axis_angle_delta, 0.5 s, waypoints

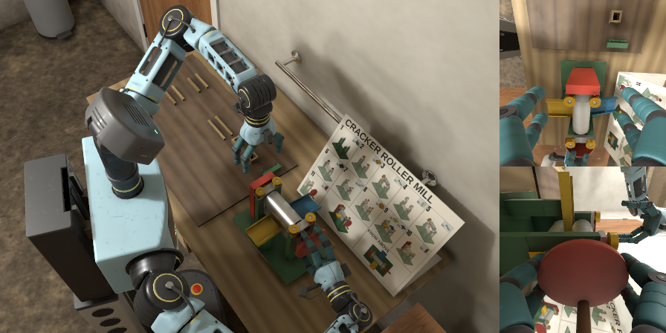R 454 -117 961, -15 99 1, 0 -1 100, 81, tips 19 -48 131, 19 49 131, -19 52 132, -19 -51 131. L 376 96 1095, 1 -5 -100, 93 38 -1, 91, tips 19 54 131, 19 -53 131, -19 -53 131, -19 53 131. Base. Camera 157 -621 2119, 15 55 -82, 96 -27 -1

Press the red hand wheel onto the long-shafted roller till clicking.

right position: 0.3 -0.8 0.1; rotation: -0.72 0.03 0.69 0.4; gripper: 6.7; thumb: 0.0 2.3 -0.1; index: 0.0 -3.9 -0.4; middle: 0.0 -4.0 -0.4; ring: 0.0 4.1 -0.5
left position: -0.1 0.3 0.0; rotation: -0.99 -0.13 -0.02 0.2; thumb: 0.0 0.0 0.0; index: 0.0 0.0 0.0; middle: 0.0 0.0 0.0; ring: 0.0 0.0 0.0
base: 0.0 0.1 0.1
